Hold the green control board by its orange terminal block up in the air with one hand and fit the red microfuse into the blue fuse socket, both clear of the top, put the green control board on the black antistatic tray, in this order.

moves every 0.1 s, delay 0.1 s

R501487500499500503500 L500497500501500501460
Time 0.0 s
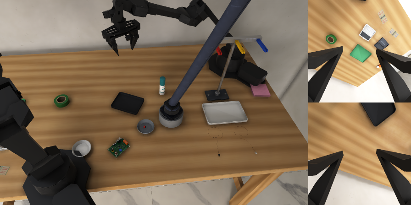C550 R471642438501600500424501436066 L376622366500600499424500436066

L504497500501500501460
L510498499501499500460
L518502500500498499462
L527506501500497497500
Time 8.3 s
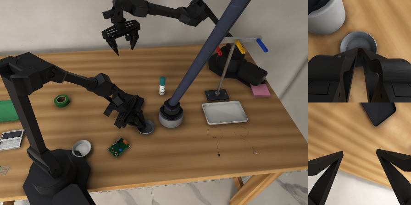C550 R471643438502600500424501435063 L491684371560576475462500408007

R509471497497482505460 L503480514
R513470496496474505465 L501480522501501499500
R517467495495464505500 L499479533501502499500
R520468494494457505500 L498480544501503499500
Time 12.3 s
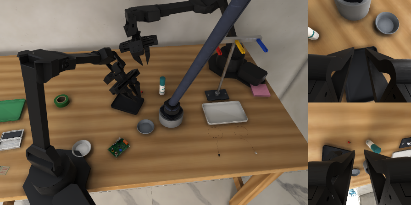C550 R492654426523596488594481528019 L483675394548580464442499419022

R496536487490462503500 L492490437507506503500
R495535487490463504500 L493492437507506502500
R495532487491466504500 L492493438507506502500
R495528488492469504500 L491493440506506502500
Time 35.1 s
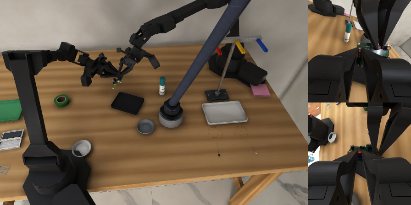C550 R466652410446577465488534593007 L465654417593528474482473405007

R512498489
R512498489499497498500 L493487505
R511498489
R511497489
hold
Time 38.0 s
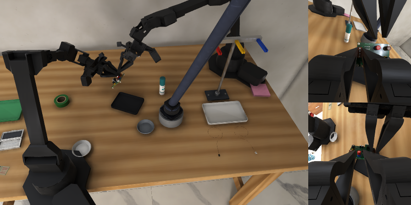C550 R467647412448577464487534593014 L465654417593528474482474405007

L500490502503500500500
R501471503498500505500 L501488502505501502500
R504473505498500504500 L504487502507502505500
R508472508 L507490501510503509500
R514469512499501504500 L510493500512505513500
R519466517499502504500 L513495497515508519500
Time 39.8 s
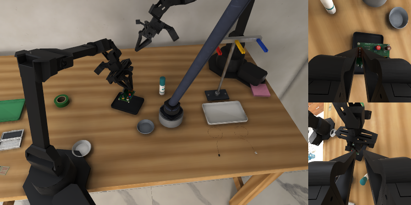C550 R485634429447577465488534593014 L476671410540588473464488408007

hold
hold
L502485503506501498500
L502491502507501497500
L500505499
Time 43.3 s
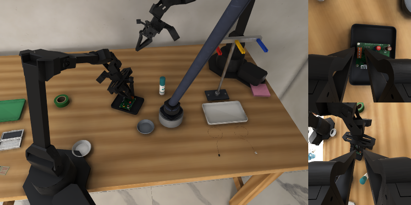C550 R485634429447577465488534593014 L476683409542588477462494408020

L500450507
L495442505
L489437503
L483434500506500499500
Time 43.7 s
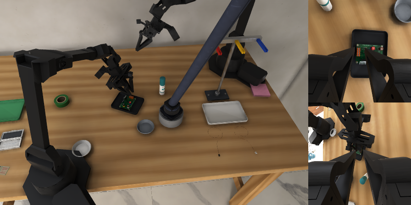C550 R485634429447577465488534593014 L475673409542588477461495408020

L479434497
L477439495
L478446495
L482456496
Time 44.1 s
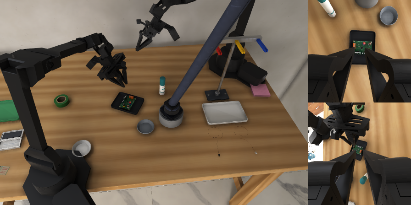C550 R485634429447577465488534593014 L468659407542588478461495408020

L487464497
hold
hold
hold
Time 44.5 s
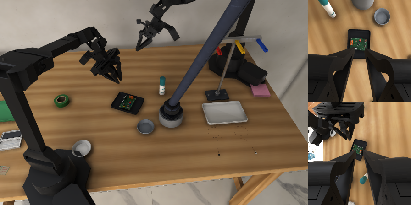C550 R485634429447577465488534593014 L465655406542588478461495408020

hold
hold
hold
hold
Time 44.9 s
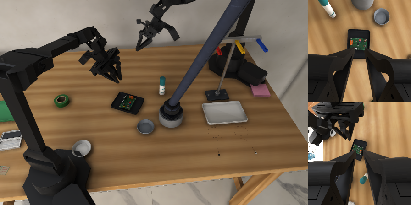C550 R485634429447577465488534593014 L465655406542588478461495408020

hold
hold
hold
hold
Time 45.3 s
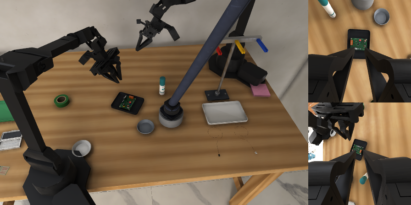C550 R485634429447577465488534593014 L465654406542588478461495408020

done
